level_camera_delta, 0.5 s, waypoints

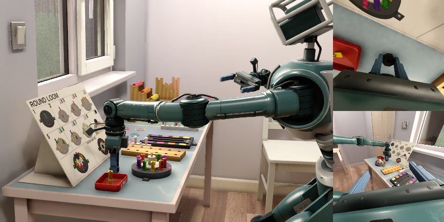R 285 270 1833, -75 7 -65, -64 -28 71, 110. L -166 505 1424, -1 100 0, 6 0 100, 31. Base. Camera 1259, 0 21 98, 100 -2 0

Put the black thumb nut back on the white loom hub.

L507447500500497500490 B500500500
